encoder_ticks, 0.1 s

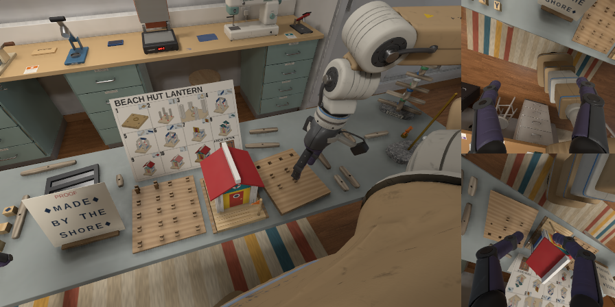R joints 144 81 -140 141 -82 7 49, 217 -402 248, 5 7 -100, -14 99 6, 49, tips 0 -33 146, 0 33 147. L joints 121 30 -103 111 -83 25 -101, 342 223 345, 1 0 -100, 0 -100 0, 126, tips 0 75 146, 0 -74 147. Torso joints 606. Base. Head -38 48. Camera 59 -50 677, 53 -41 -74, -62 -79 -1
3683,2971,459,3654,1112,2132,2609,49,0,-33,146,0,33,147,3420,2394,873,3313,1101,2337,901,126,0,75,146,0,-74,147,606,0,0,2048,1615,2596

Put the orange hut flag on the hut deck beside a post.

3756,2960,378,3654,1126,2137,2606,49,0,-33,146,0,33,147,3420,2394,873,3314,1101,2336,902,126,0,75,146,0,-74,147,606,0,0,2048,1615,2596
